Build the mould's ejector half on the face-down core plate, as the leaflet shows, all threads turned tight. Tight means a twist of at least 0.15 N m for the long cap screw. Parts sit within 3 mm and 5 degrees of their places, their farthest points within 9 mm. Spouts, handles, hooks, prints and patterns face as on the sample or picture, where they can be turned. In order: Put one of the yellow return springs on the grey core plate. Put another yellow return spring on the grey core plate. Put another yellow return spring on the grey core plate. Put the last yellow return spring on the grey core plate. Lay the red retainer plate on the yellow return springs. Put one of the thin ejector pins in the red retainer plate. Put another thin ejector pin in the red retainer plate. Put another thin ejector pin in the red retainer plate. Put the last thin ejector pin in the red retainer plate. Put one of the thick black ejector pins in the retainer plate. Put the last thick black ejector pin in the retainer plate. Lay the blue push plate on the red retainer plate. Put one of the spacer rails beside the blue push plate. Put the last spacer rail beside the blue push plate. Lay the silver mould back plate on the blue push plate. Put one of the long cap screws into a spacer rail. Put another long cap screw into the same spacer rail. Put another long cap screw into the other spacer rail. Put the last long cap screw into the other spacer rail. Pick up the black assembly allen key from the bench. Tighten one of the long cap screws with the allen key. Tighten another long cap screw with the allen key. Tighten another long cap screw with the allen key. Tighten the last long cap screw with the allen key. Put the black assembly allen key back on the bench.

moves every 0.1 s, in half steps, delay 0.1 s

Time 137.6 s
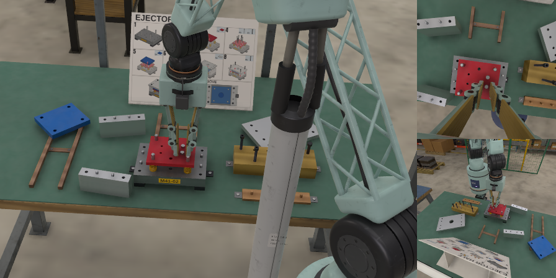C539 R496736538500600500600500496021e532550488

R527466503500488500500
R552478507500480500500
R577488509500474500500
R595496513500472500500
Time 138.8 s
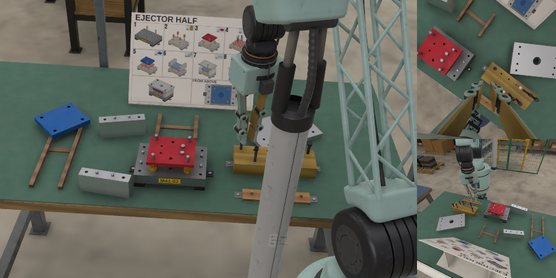C539 R547729544498600500586502550021e566541489

R568542510500474496500
R542552506502478495500
R522552502502484495500
R507538501502488496500
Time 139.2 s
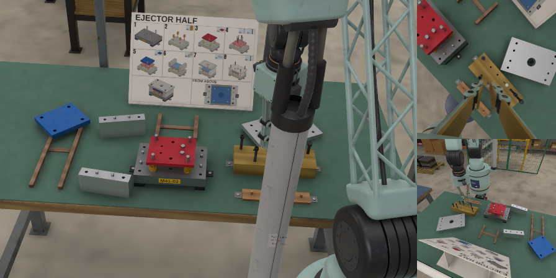C539 R559737545498600500576501565021e570546498

R501524502501492497500
R500510500
hold
hold
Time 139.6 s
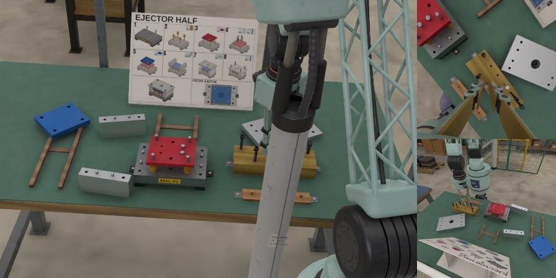C539 R559741545500600500573500568021e569548501

hold
R500500500500500500479
hold
hold
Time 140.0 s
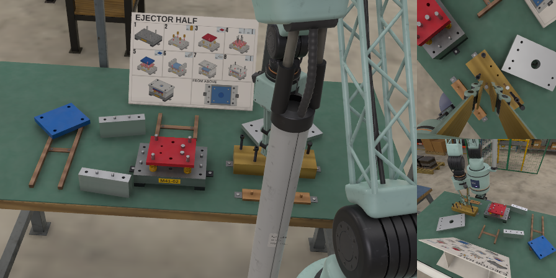C539 R559741545500600500573500568018e569548501

hold
hold
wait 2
R500492500
R500478500
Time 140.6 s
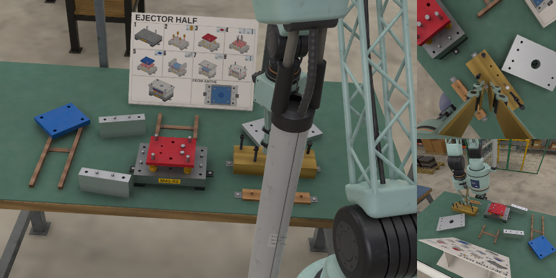C539 R559741545500600500573500568010e569548500

R500456500
R498434501
R493410499
R481396499
